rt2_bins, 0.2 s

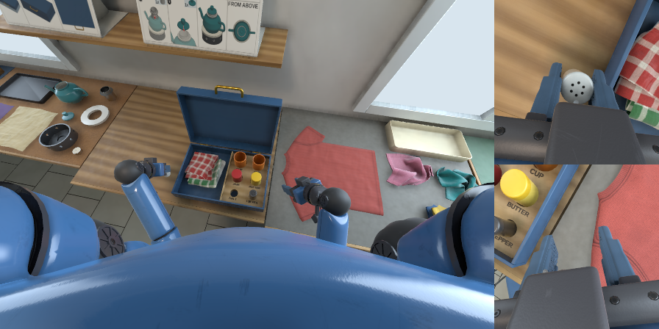R 336 -172 131, 51 28 -81, 47 -88 0, 50. L 422 362 96, 47 3 -88, 6 -100 0, 35. Base. Head 0 63. Camera 93 0 783, 45 0 -89, 0 -100 0

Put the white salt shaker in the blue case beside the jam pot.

0 128 128 128 128 128 128 119 125 123 146 128 128 123 173 128 128 128 128 128
